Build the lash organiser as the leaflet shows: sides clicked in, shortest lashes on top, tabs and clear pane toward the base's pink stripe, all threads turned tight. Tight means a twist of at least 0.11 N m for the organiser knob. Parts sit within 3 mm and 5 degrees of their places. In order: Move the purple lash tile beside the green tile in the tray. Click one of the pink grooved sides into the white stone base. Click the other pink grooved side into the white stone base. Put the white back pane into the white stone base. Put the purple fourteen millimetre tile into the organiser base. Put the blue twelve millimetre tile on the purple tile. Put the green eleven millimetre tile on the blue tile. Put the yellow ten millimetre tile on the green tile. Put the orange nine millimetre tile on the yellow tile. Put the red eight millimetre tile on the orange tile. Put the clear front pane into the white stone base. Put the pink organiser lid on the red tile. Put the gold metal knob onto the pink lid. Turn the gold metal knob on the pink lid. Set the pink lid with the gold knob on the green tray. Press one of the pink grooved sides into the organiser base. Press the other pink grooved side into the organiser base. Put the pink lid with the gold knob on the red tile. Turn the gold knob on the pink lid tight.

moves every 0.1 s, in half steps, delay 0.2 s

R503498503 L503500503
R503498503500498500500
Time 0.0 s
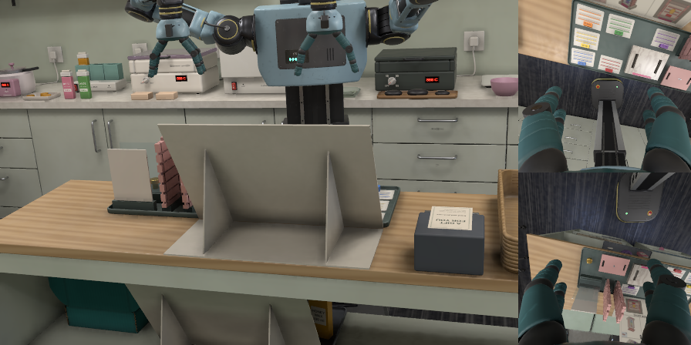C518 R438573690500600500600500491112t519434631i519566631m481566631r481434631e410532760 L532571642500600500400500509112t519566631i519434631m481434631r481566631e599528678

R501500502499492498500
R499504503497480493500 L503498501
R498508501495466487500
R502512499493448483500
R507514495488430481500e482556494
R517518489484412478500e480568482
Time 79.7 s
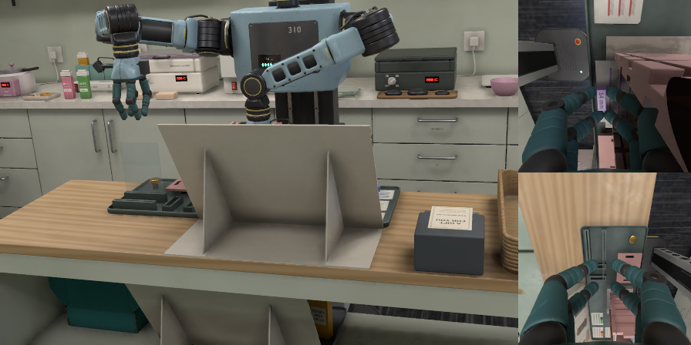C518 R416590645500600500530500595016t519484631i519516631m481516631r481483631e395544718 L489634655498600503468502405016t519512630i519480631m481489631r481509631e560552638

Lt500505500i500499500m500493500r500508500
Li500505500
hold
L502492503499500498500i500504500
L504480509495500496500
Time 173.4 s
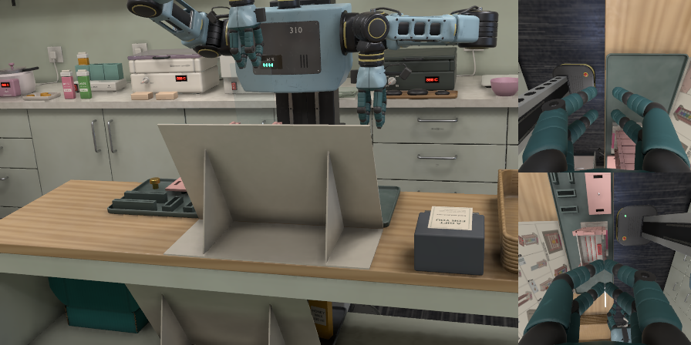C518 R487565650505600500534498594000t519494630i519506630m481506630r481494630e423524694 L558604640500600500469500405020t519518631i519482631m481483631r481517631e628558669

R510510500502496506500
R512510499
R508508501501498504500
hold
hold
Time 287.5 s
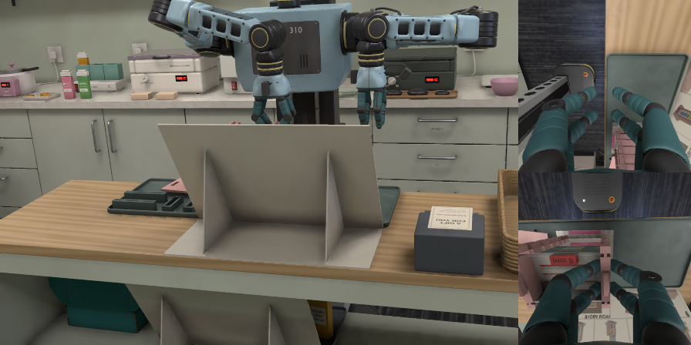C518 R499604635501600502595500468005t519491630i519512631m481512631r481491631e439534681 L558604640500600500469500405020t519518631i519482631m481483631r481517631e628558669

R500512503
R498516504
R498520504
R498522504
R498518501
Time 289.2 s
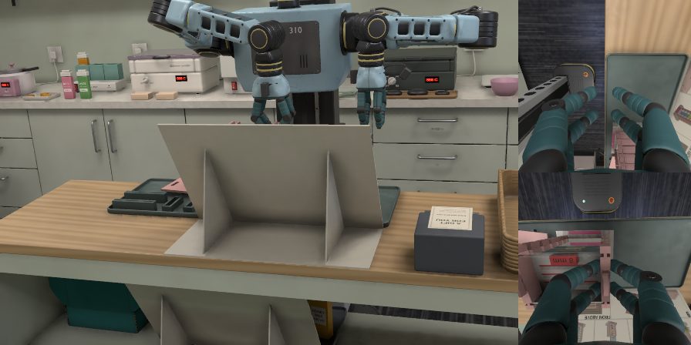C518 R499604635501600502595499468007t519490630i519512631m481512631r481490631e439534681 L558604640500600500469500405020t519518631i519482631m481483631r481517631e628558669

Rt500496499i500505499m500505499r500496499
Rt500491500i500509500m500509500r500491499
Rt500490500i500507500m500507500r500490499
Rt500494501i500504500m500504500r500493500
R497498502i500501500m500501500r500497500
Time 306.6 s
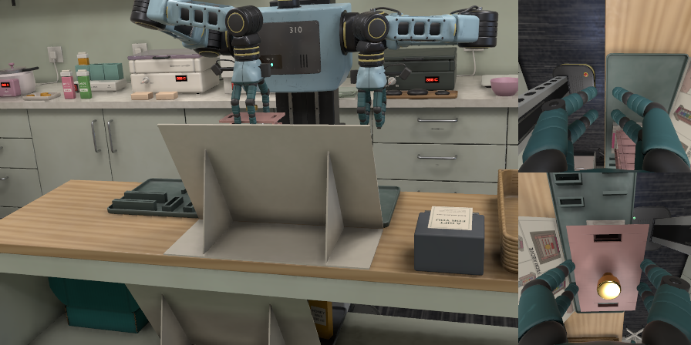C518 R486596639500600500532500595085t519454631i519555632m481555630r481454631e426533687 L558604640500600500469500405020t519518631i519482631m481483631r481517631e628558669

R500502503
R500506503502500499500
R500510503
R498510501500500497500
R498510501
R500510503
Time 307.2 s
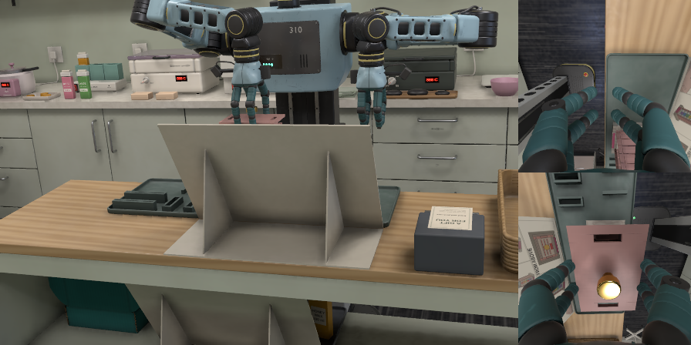C518 R486597639501600500532499595085t519454631i519555632m481555630r481454631e426534686 L558604640500600500469500405020t519518631i519482631m481483631r481517631e628558669

R498510504
R498510504
R500508503
R500506503
hold
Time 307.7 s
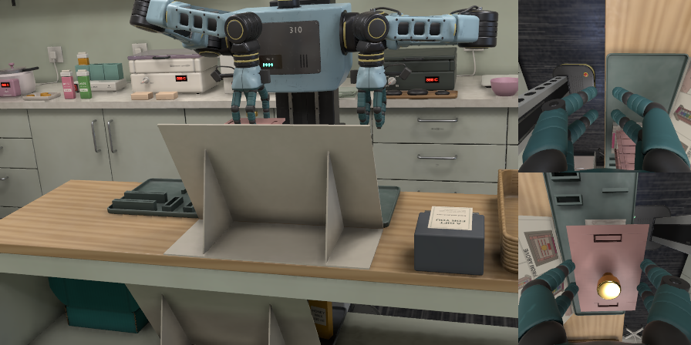C518 R486600639502600500532499595085t519454631i519555632m481555630r481454631e426535686 L558604640500600500469500405020t519518631i519482631m481483631r481517631e628558669

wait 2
Rt500517499i500470500m500469500r500528497
Rt500501500i500501500m500500499r500501500
R498500504500500500500t500498500i500502500m500502500r500498500
Rt500496500i500504500m500504500r500496500
Rt500487500i500508500m500508501r500487500
Rt500482500i500509500m500510501r500479499
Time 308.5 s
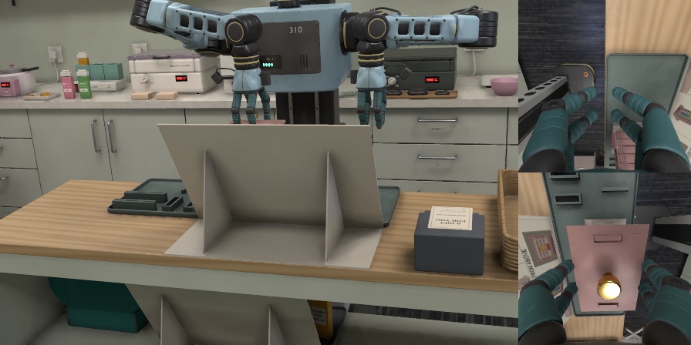C518 R486600639502600500532499595090t519452631i519558631m481558629r481452631e426535686 L558604640500600500469500405020t519518631i519482631m481483631r481517631e628558669

Ri500506500m500507501r500484500
Rt500493500m500502501r500492500
Ri500499500
Ri500499500r500501500
Rt500501500m500499500
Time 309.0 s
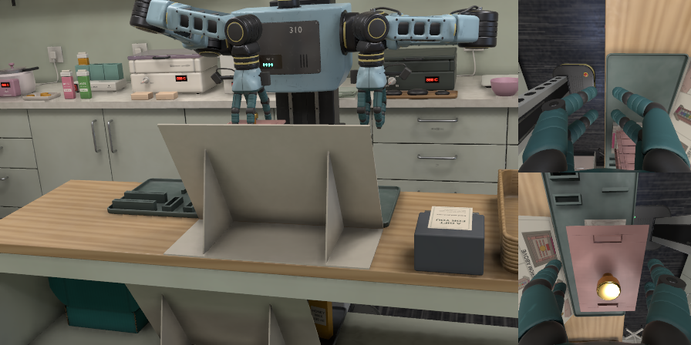C518 R486600639502600500532499595112t519435631i519565631m481566631r481435631e426535686 L558604640500600500469500405020t519518631i519482631m481483631r481517631e628558669

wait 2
R508478501500500503500t500512500i500488500m500488500r500511500
R517462500t500512500r500512500
R526462501500500503500t500512500i500489500m500489500r500511500
R526476501t500511499i500490499m500489499r500510499
R517492503t500512500i500489500m500489500r500511500
Rt500512500i500489500m500489500r500511500
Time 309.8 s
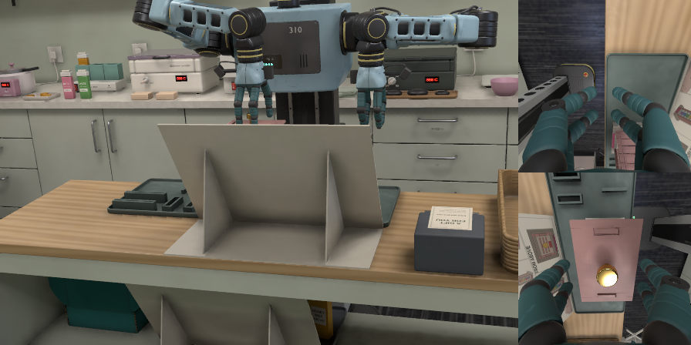C518 R490595638500600500532500595087t519449631i519552631m481553631r481447631e430533685 L558604640500600500469500405020t519518631i519482631m481483631r481517631e628558669

Rt500513500i500488500m500488500r500512500
Rt500512500i500489500m500488500r500511500
R500498503t500512500i500489500m500488500r500511500
Rt500505500i500488500m500488500r500512500
Rt500505500i500490500m500494500r500511500
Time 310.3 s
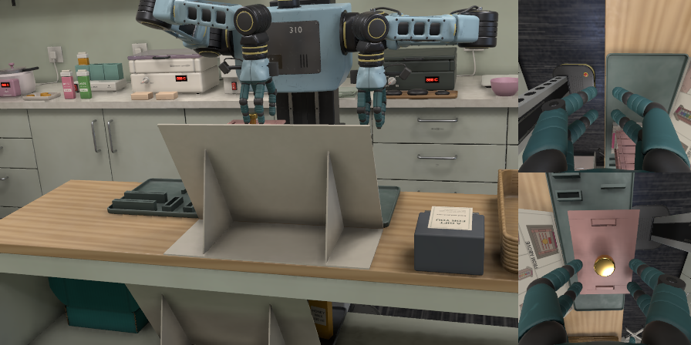C518 R491595638500600500532500595055t519467631i519538631m481538631r481462631e430533685 L558604640500600500469500405020t519518631i519482631m481483631r481517631e628558669

Rt500503500i500495500m500495500r500505500
Rt500501500
Rt500506499i500491498m500489498r500509498
Rt500501500i500498500m500497500r500502500
Rt500505499i500492498m500493498r500508498
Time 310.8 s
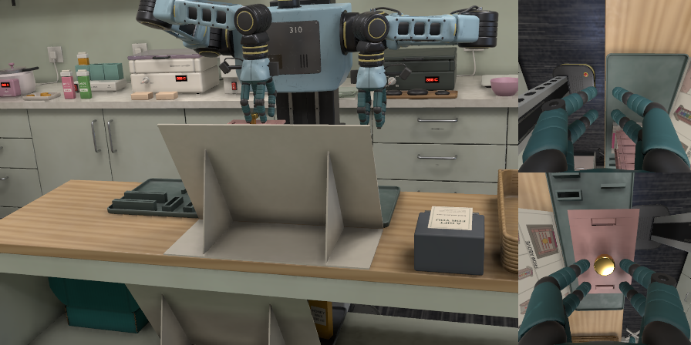C518 R491595638500600500532500595040t519473631i519528631m481529631r481472631e430533685 L558604640500600500469500405020t519518631i519482631m481483631r481517631e628558669

Rt500499500i500502500m500502500r500498500
hold
Rm500503501
hold
hold
Rt500504500i500496500m500495500r500504500
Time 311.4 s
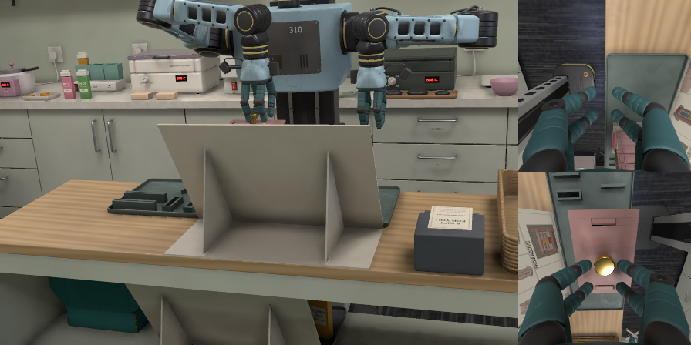C518 R491595638500600500532500595035t519475631i519525631m481526631r481474631e430533685 L558604640500600500469500405020t519518631i519482631m481483631r481517631e628558669

R498500504m500495500
Rm500495500
Rt500504500i500496500m500495500r500504500
Ri500496500m500495500r500504500
Rt500499500m500495500
Ri500501500m500495500r500504500
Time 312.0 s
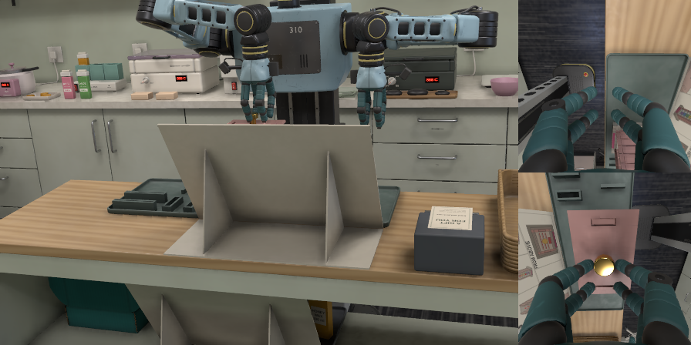C518 R491595638500600500532500595025t519479631i519521631m481519631r481480631e430533685 L558604640500600500469500405020t519518631i519482631m481483631r481517631e628558669

R497498502497502500500m500495500r500504500
R497498500497512500500m500495500
R496498498500522500500m500495500r500504500
R497500500500520500500t500499500m500495500r500504500
R498500501500512500500m500495500
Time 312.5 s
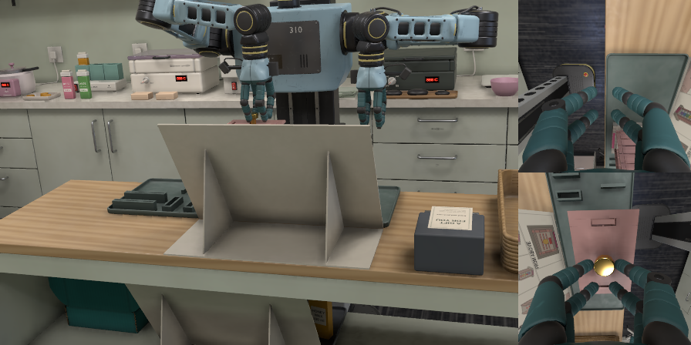C518 R491595638500600499536501593028t519478631i519522631m481513631r481484631e430532685 L558604640500600500469500405020t519518631i519482631m481483631r481517631e628558669

Rm500495500r500504500
Rm500495500r500504500
hold
Rr500504500
Rr500504500
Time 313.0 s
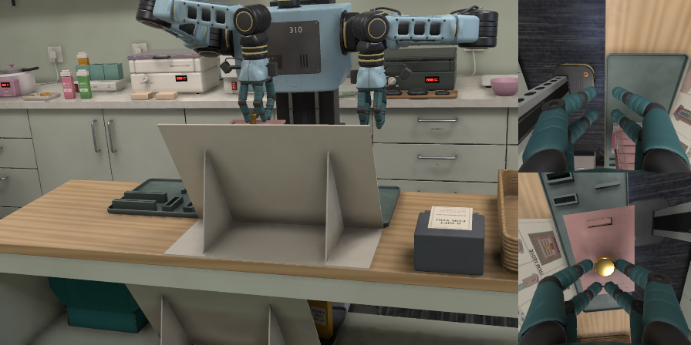C518 R491595638500600500542500591029t519477631i519522631m481505631r481490631e430532685 L558604640500600500469500405020t519518631i519482631m481483631r481517631e628558669

Rr500504500
Rr500505500
Rt500505499i500492498m500491496r500508497
Rt500513496i500480493m500479489r500519490
Rt500504501i500501501m500498500r500503500
R497498502500504500500t500503499i500494498m500491496r500509496
R497498500500516500500t500511496i500482493m500480488r500520489
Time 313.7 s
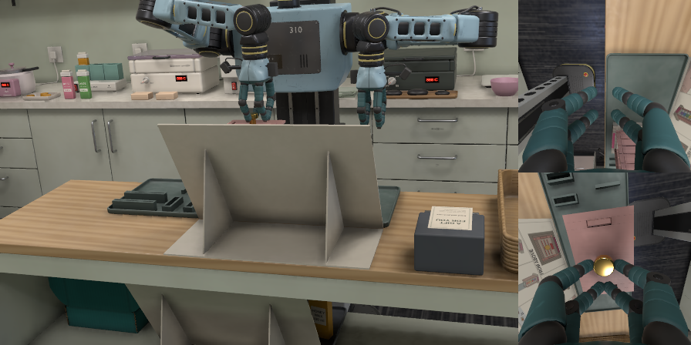C518 R491595638500600500542500591023t519480630i519518630m481504631r481493631e430532685 L558604640500600500469500405020t519518631i519482631m481483631r481517631e628558669

R497498500500524500500t500519492i500470485m500470479r500531480
R498498501500520500500i500470485m500470478r500531479
Rt500518492i500470485m500469479
hold
hold
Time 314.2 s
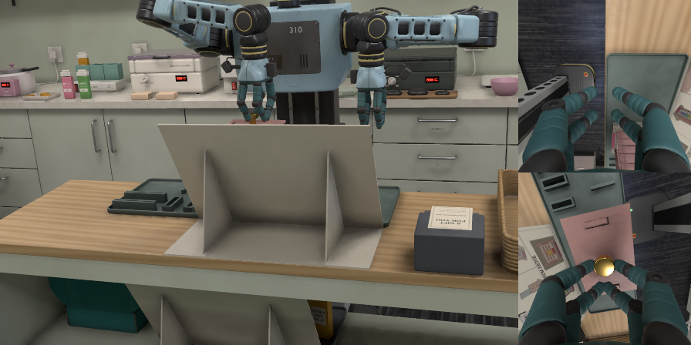C518 R491595637500600500552500585021t519481630i519518630m481504631r481494631e431532685 L558604640500600500469500405020t519518631i519482631m481483631r481517631e628558669

R498498501500506500500
R498498501500512500500
hold
hold
hold
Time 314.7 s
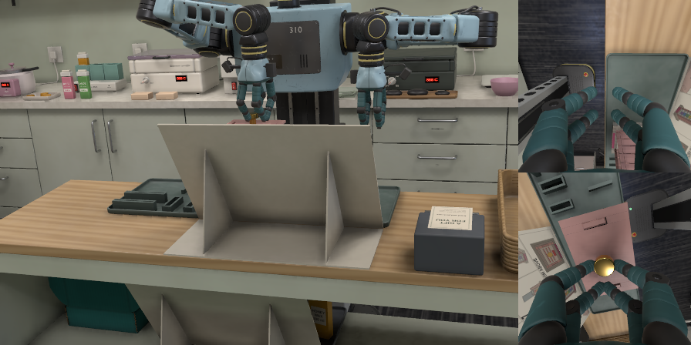C518 R490595637500600500556500583021t518481630i519518630m481504631r481494631e431532685 L558604640500600500469500405020t519518631i519482631m481483631r481517631e628558669

hold
R498498501500504500500
R498498501500506500500
hold
hold
hold
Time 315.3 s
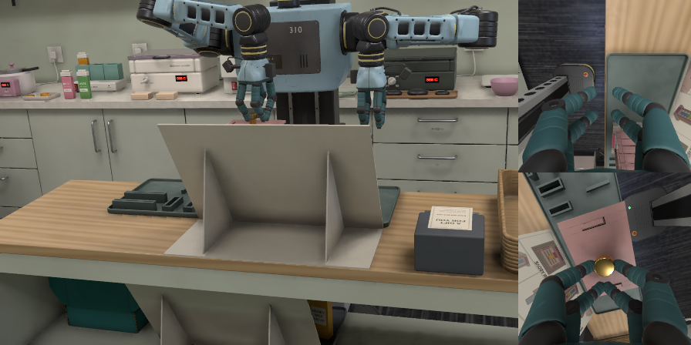C518 R490595637500600500558500581021t518481630i519518630m481504631r481494631e431532685 L558604640500600500469500405020t519518631i519482631m481483631r481517631e628558669

Rt500509497i500484494m500483491r500517491
Rt500499500i500499500m500500501r500501500
Rt500498500i500502500m500502500r500498500
Rt500496500i500504500m500504500r500496500
Rt500490500i500510500m500514499r500486499
Rt500489501i500511500m500519499r500482499
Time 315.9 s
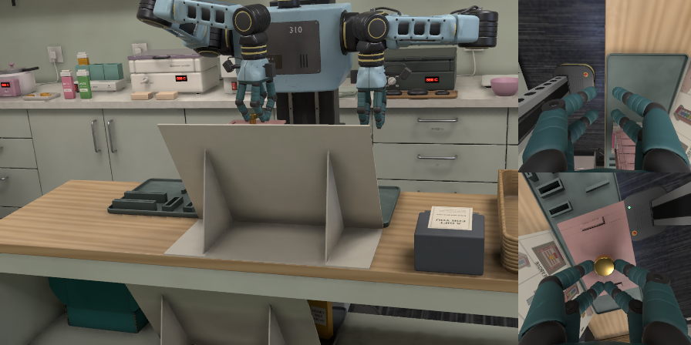C518 R490595637500600500559500581026t518479630i519521631m481507632r481492632e431532685 L558604640500600500469500405020t519518631i519482631m481483631r481517631e628558669

Rt501495501i500505500
Rt501502501i500499500r500491500
hold
Rm500502500
hold
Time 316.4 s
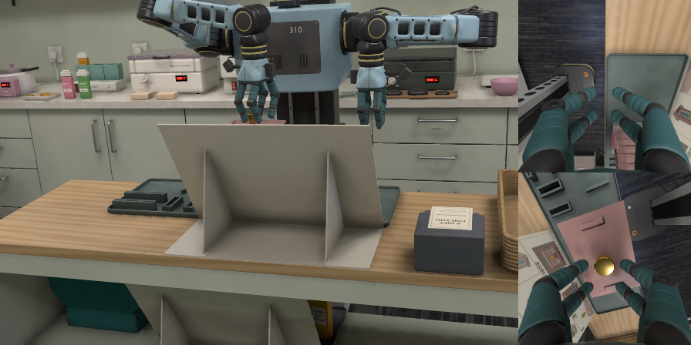C518 R490595637500600500559500581039t519473631i519527631m481525631r481475631e431531685 L558604640500600500469500405020t519518631i519482631m481483631r481517631e628558669

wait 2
R498496504
R498478504
R493460507499500498500
R480450520
R461454535
R436460555
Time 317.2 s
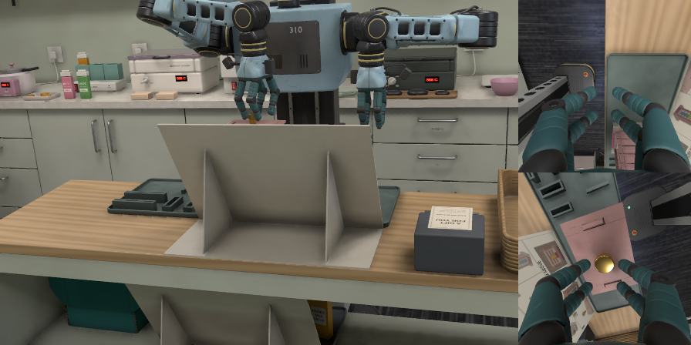C518 R490591637500600500559500581037t519474631i519526631m481526631r481474631e430530687 L558604640500600500469500405020t519518631i519482631m481483631r481517631e628558669

R418466571e423482565
R406468582e416484579
R404468586
R409470579
R420474570
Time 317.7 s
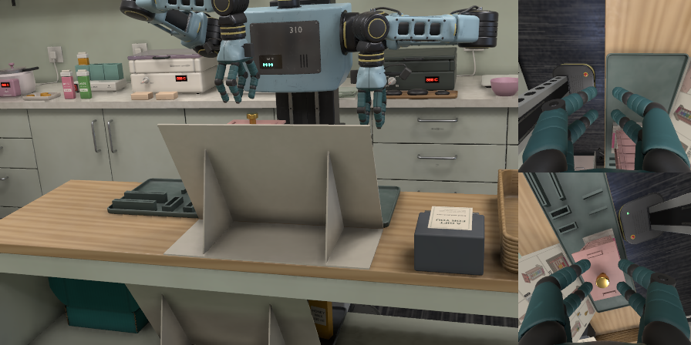C518 R473582652501600499559500581036t519474631i519526631m481526631r481474631e413526701 L558604640500600500469500405020t519518631i519482631m481483631r481517631e628558669

R436482555
R453486544
R473492527
hold
R496498505
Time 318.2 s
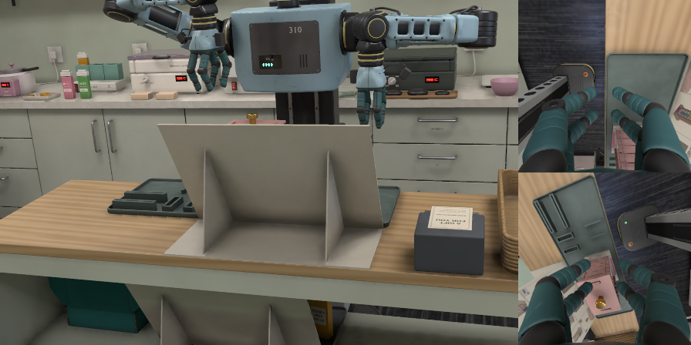C518 R460578663501600499559500581036t519474631i519526631m481526631r481474631e403528715 L558604640500600500469500405020t519518631i519482631m481483631r481517631e628558669

hold
hold
hold
hold
hold
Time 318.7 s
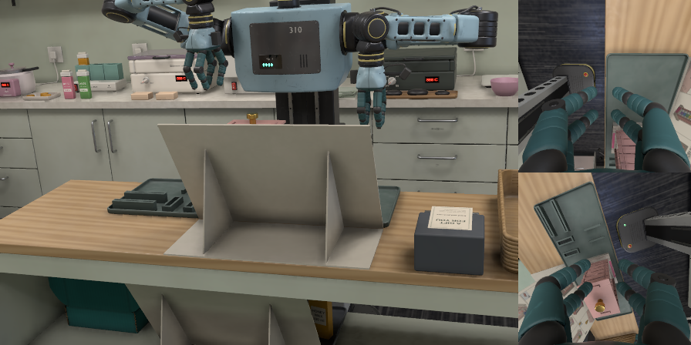C518 R460578664501600500559500581036t519474631i519526631m481526631r481474631e403528715 L558604640500600500469500405020t519518631i519482631m481483631r481517631e628558669

hold
hold
hold
hold
hold
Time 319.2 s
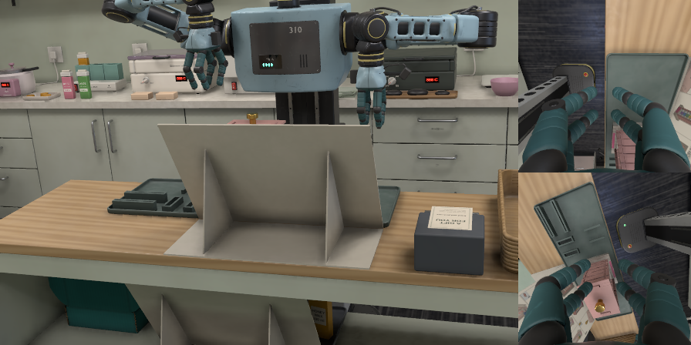C518 R460578664501600500559500581036t519474631i519526631m481526631r481474631e403528715 L558604640500600500469500405020t519518631i519482631m481483631r481517631e628558669

done
